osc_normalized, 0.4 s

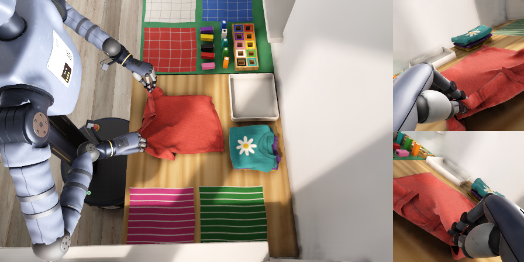R 290 -110 841, 32 25 -91, 89 24 38, 0, tips 13 47 122, 23 51 126, 3 46 125, -13 47 122, -28 49 110. L 315 129 825, 27 -45 -85, -88 24 -40, 0, tips 14 -44 125, 23 -52 126, 2 -52 127, -13 -47 122, -28 -49 109. Base. Camera 487 -534 1985, 2 37 -93, 100 -3 1

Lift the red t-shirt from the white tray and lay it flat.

[-0.201, -0.017, -0.192, 0.001, 0.052, 0.062, 1.00, 0.000, 0.000, 0.000, 0.000, 0.000, 0.000, 0.000, 0.000, 0.000, 0.000, 0.000, 0.000, 0.000, 0.000, 0.000, -0.137, -0.017, -0.135, 0.031, 0.032, 0.008, 1.00, 0.000, 0.000, 0.000, 0.000, 0.000, 0.000, 0.000, 0.000, 0.000, 0.000, 0.000, 0.000, 0.000, 0.000, 0.000, 0.000, 0.000, 0.000]
